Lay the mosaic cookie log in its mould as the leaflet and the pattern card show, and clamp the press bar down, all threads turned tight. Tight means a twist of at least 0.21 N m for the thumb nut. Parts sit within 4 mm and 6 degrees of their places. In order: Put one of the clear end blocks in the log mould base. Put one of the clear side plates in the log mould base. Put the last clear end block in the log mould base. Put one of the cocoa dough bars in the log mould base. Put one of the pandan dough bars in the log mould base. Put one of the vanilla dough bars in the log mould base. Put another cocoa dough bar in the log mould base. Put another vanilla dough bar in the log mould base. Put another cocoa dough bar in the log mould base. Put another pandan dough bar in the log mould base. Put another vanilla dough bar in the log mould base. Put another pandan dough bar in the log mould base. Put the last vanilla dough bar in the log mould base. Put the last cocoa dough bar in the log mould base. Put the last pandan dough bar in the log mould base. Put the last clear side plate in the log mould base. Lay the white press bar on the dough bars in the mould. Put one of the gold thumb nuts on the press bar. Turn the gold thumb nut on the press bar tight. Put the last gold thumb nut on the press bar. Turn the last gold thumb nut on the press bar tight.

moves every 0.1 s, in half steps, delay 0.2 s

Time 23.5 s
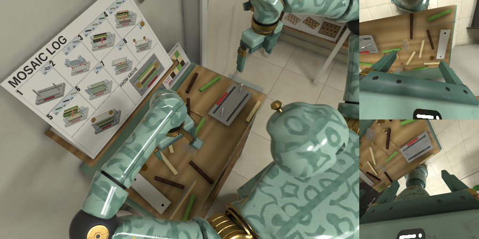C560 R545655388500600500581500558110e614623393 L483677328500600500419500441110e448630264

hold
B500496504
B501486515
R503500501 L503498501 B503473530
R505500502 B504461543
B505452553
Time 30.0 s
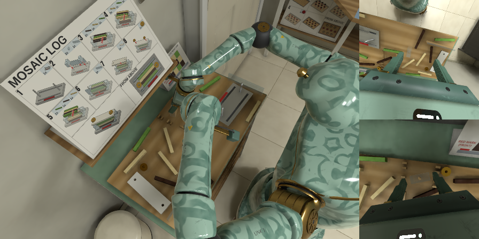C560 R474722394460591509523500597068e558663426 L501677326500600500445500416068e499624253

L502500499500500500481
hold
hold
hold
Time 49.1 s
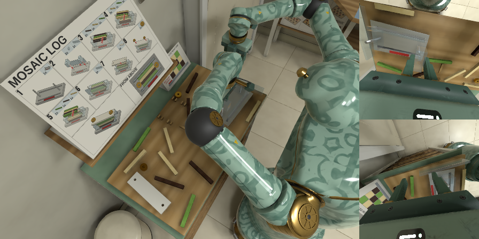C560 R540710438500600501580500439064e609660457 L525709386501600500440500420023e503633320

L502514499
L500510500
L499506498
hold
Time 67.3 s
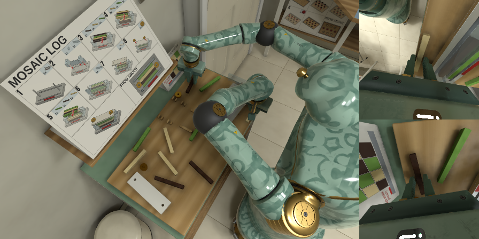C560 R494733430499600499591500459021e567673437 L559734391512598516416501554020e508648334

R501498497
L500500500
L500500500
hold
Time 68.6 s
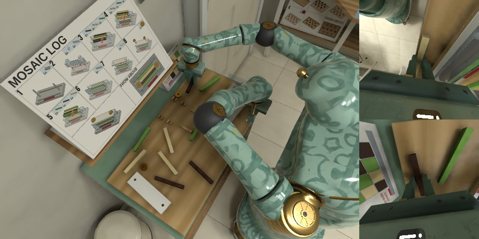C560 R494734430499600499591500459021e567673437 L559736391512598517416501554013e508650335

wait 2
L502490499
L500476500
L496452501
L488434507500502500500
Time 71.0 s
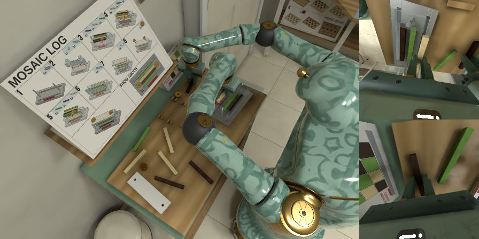C560 R494734430499600499591500459021e567673437 L530719406513598516421501561012e500653329

L502550499
L502552499
L503540497
L512522491
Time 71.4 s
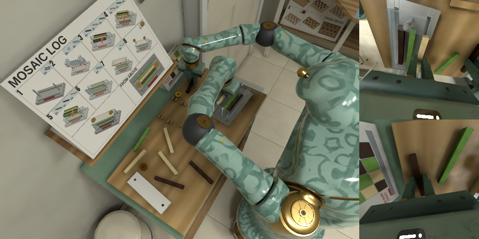C560 R494734430499600499591500459021e567673437 L530725406513598516421501561012e500656330

L518510485
L515500488
hold
hold
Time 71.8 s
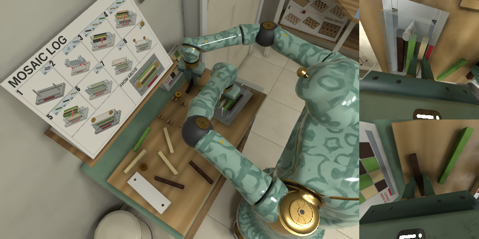C560 R494734430499600499591500459021e567673437 L532731404513598516421501561012e499659329

hold
R502498499500500500497
R502498499500500500496
hold
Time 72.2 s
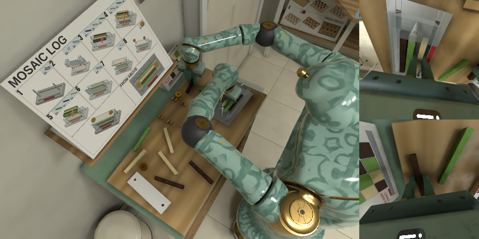C560 R494734430499600499591500459020e567673437 L532731404513598516421501561012e499659329

R500500500500500500497
hold
R499498498500500500497
hold
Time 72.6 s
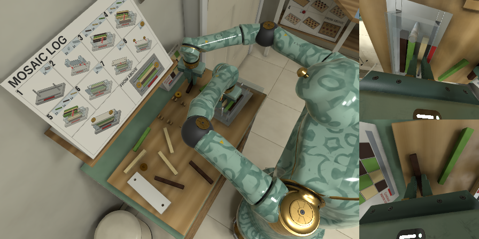C560 R494734431499600499591500459014e567673437 L532731404513598516421501561012e499659329

R502498499
hold
hold
hold
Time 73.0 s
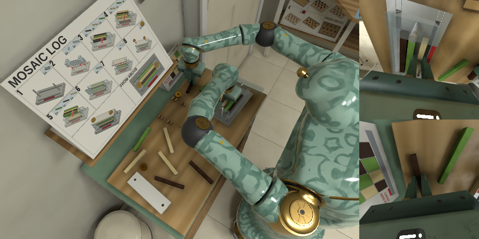C560 R494734430499600499591500459012e567673437 L532731404513598516421501561012e499659329

L502500499500500500504
hold
L500494500
L500482500
L500462500
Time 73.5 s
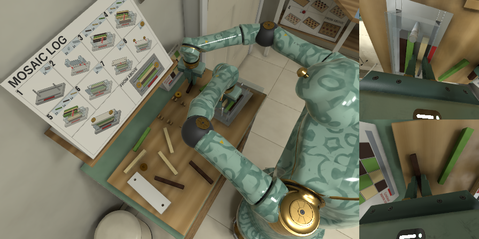C560 R494734431499600499591500459012e567673437 L532731404513598516421501561016e499659330

L500438500
L484426487498492501500e499448481
L456430463496482500500e485444459
R499494498 L430448443492472501500e473450439
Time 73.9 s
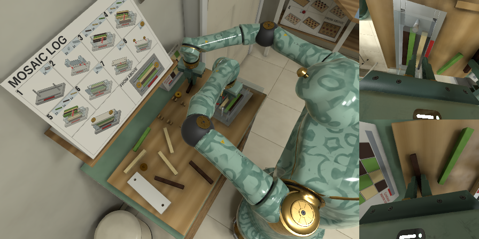C560 R494734431499600499591500459012e567673437 L532722404513598516421501561016e499655329

R499484498 L414472429489464500500
R505468496 L408494425489458500500
R515450490499504498500 L408506423487456500500
R535440474499508496500 L407514421487454500500
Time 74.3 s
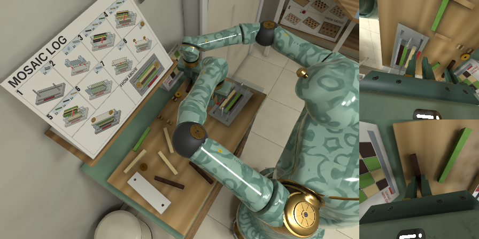C560 R494732430499600499591500459012e567672437 L517713392509599513409503542016e494645317

R560442454499512496500 L410518423488452502500
R578450441496516495500e547482536 L410522424488452502500e484490446
R587458436495518493500 L410526424489452504500
R585468437495516491500 L414528427491456503500
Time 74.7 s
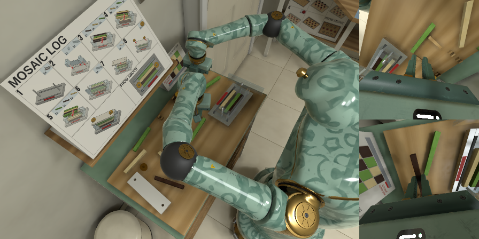C560 R503720423501600499588498453012e572666441 L497716376505600508400505508016e488643303

R582474438497516491500 L419530430492462503500
R572486446497512492500 L429530441493470505500e481528456
R559498457498510494500 L442528453495478504500
R543512471 L458526467497486503500
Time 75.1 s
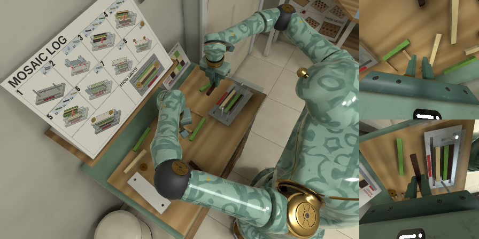C560 R522714409506600496581493442012e582664448 L477723360501600503403502475016e484645290

R525518482 L475524479
R512518491499502498500 L490518489
L497508497
L500502500
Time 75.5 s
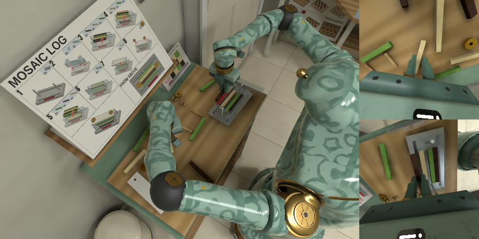C560 R528717405507600495579492440012e584666449 L470728355500600501405500469016e482649286

hold
hold
R502500499498500501500 L502510499500498500505
R504506499497502503500 L503522501
R504528499 L503528501
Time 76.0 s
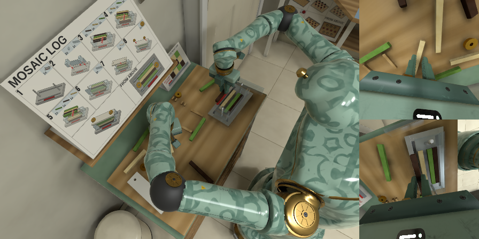C560 R528718405507600495579491440012e584667449 L470728355500600501405500469016e482650287

R504546499 L502528499
R502548499 L499524498
R503536497 L500516500500500500500
R510520492 L503508501
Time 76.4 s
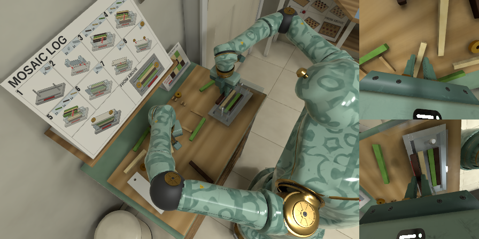C560 R528723405506600494579491439012e585670450 L470734355500600501405500469021e481652288

R517506487 L502502499
R517500487
R514498491
R509498495
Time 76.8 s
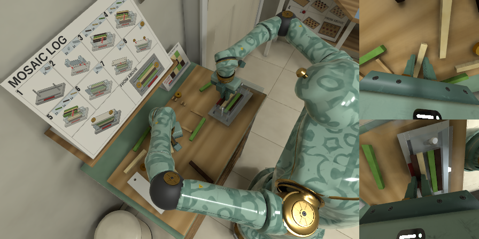C560 R530728403506600494579491439012e586673450 L470736355500600501405500469021e481654288

hold
hold
hold
L502500499500500500497
hold
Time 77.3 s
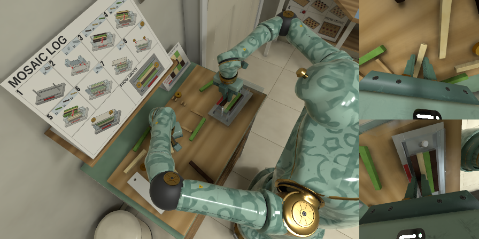C560 R532728403506600494579491439012e586673451 L470736355500600501405500469021e481654288

L502498499500500500497
L500498500
L500498500500500500497
hold
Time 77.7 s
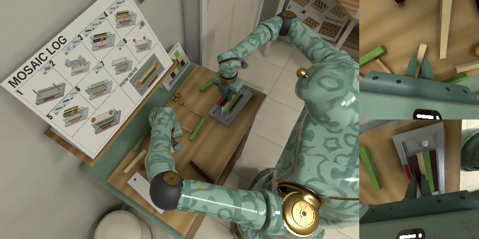C560 R532728403506600494579491439012e586673451 L470736355500600501405500469015e481654288

hold
hold
R500500500500500500504
hold
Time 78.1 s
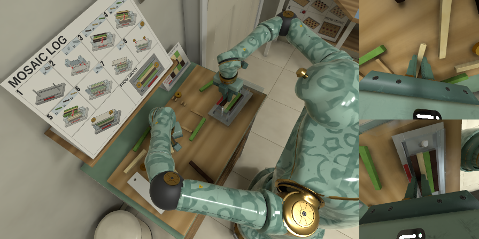C560 R532728403506600494579491439012e586673451 L470736355500600501405500469013e481654288

R501494497 L502492499
R501482497 L502482499
R503462514 L514464508500504500500
R509442541503500501500 L535444521500514500500
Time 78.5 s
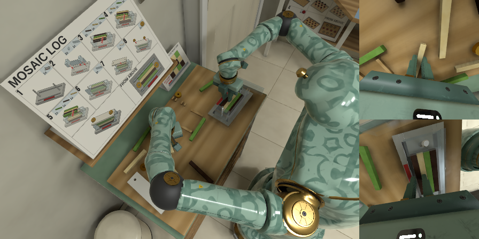C560 R532728402506600494579491439016e586673451 L470736355500600501405500469013e481654288

R517434568505500502500 L563434538500526500500
R520434589506500504500 L586438554500536500500
R522442599506498504500 L599446561498544501500e525462557
R522452599506498504500e539478507 L603450564498548501500e531466565
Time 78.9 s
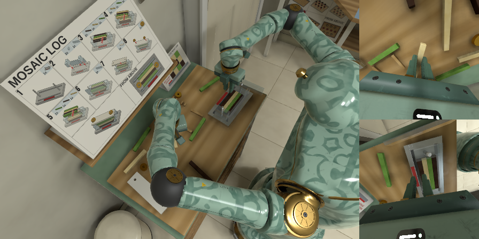C560 R533718410505600496579493439016e591666453 L477726360500600501402500478013e483648290

R523466590506500504500e555486512 L605454566500552500500e533476567
R520484576 L603458566501554497500
R512500555503500503500 L606460567501552497500
R509516529 L608468567500550500500
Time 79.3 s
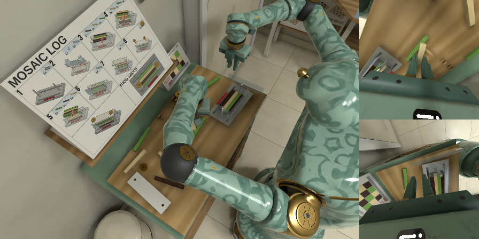C560 R538708430502600499579498439016e605661456 L499715373500600500401500513013e489641303

R504518511 L606480567500546500500
R501510504502500499500 L603494566500540500500
L586518554502528499500
L557544534502516499500
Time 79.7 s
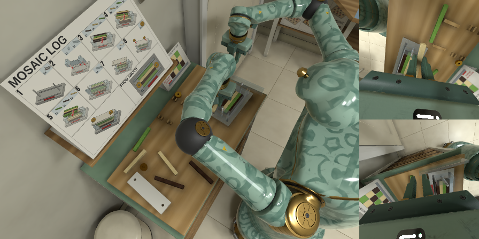C560 R540709438500600500579500439016e609662457 L522708387500600500413500548013e498640320

L528554517
L508548505e501526515
R501498497 L502530499e497514503
L501514497e497504499
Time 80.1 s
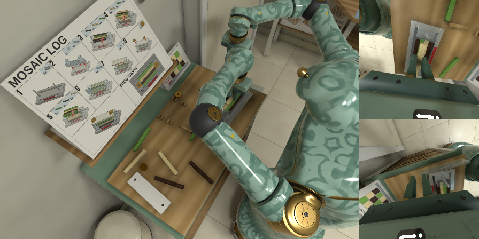C560 R540710438501600501579500439016e609662457 L536716395500600499421501561013e505646331

hold
hold
hold
hold
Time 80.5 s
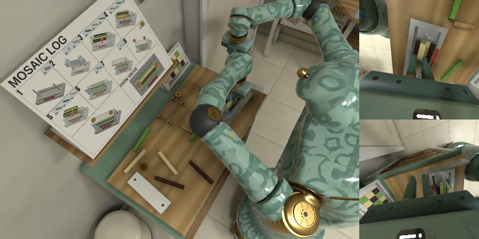C560 R540710438501600501579500439016e609662457 L536720396500600500420500560013e505648332

hold
L499504498497502499500
L499530498
L500554500500500500500
L502542499
hold
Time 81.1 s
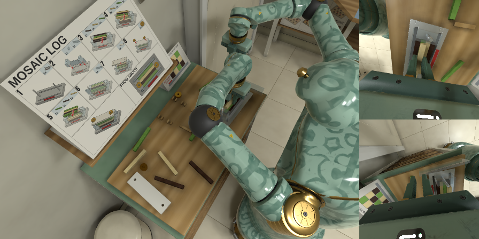C560 R540710438501600501579500439016e609662457 L535723395501600499421501561013e505650332

hold
hold
hold
L500498500500500500503
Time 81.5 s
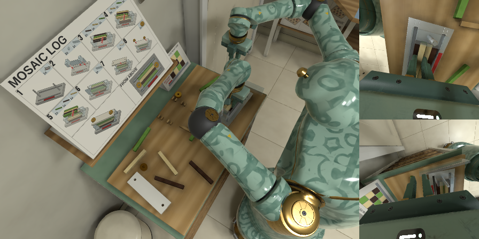C560 R540710438501600501579500439016e609662457 L536728395501600499421501561013e504653333

hold
R501488502 L499492498
R504472505 L499482498
R513466519 L496460495500496500500
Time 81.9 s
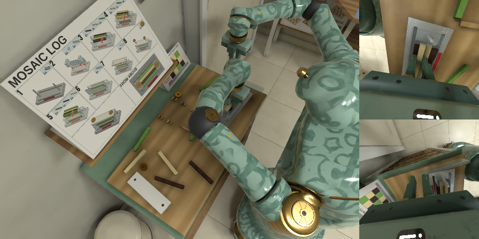C560 R540710438501600501579500439016e609661457 L535728396501600499421501561016e504652333

R529472543 L491436488500492500500
R536490557 L472432465500480500500
R534512551 L446448430500462500500
R523526532502498499500 L429470407500446500500e457446407
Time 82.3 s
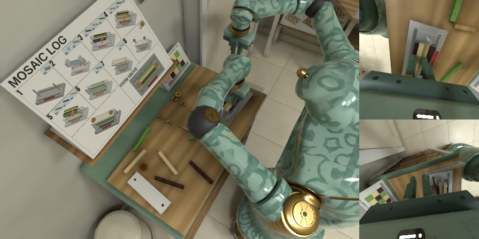C560 R542704443500600501579500439016e613659457 L534720394501600500419501558016e504648330

R510528515 L422488399498436501500e460452398
R504520505 L425498400498432501500e467462399
R503510501 L425506402498428501500
R501502497 L427510401498424501500
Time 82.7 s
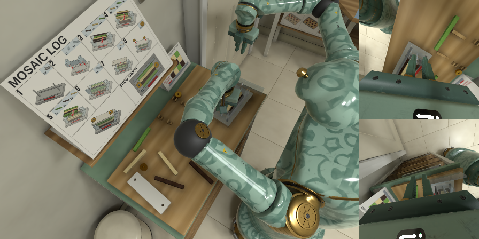C560 R547708451501600501580500440016e619661458 L521713378500600501404500526016e495637312

L427514401497422499500
L428516403499422498500
L426518404500424500500e482516398
L426520404498426501500e478538393
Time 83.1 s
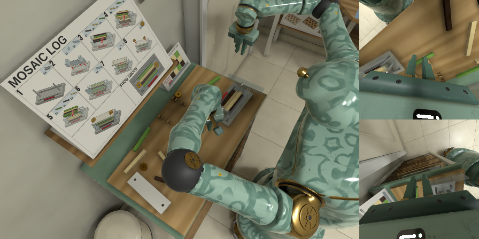C560 R548710451501600501580500440016e619662458 L504714358500600501404500473016e490632291

L428524403497428499500e480554394
L429526405498432501500e486564394
L429528407498440501500e495568400
L435530415498450501500e504556418
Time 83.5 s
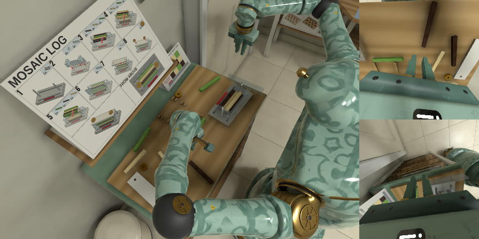C560 R547710451501600501580500440016e619662458 L486719335501600502437502423016e485642263

L446528428498462501500e508546435
L462528448498476501500e504542454
L476526469499488503500e504538471
L487520481e500520489
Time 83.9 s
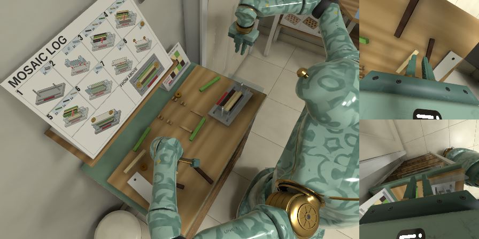C560 R547710451501600501580500440016e619662458 L475724320500600501463501407016e486651250

hold
L499502498500500500500
hold
hold
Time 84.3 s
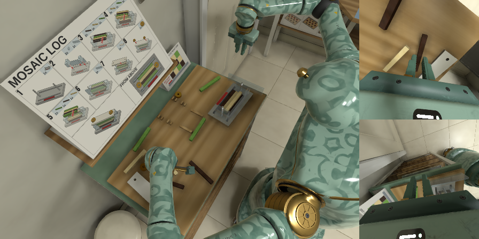C560 R547710451501600501580500440016e619662458 L471728316500600501468501405016e486656246

L498510501500500500505
L496522500
L497528499
L499528498
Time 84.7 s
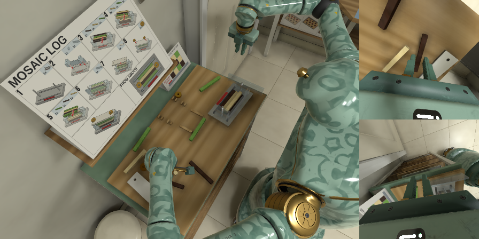C560 R547710451501600501580500440016e619662458 L471730316500600501468501405021e486656246

L500524500
L500518500
hold
L502502499
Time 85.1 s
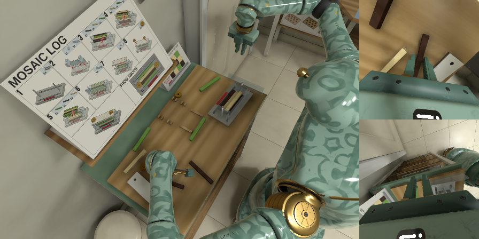C560 R547710451501600501580500440016e619662458 L470736316500600501468501405021e485659247

hold
hold
L500498500500500500497
L500498500500500500496
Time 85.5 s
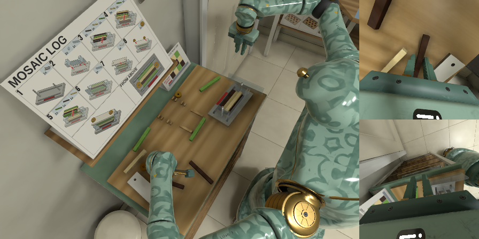C560 R547710451501600501580500440016e619662458 L470737316500600501468501405021e485659247

hold
L502500499500500500497
hold
L502500499500500500497
